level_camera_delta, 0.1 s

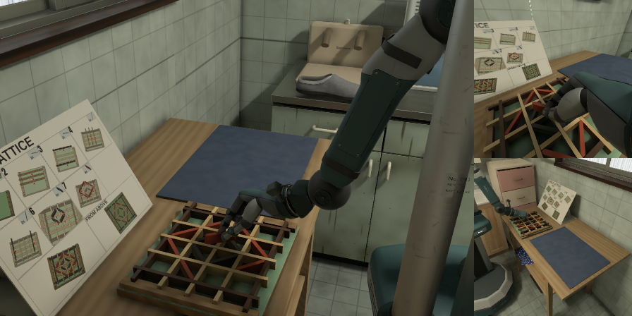R -16 574 805, -67 71 -23, -33 -1 94, 0, tips 16 36 124, 17 54 126, 6 42 62. Base. Camera 662, 1 45 89, 100 -1 0

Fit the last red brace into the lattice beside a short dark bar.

R501500500500500500500t502510497i501490497m500500500 B469500512
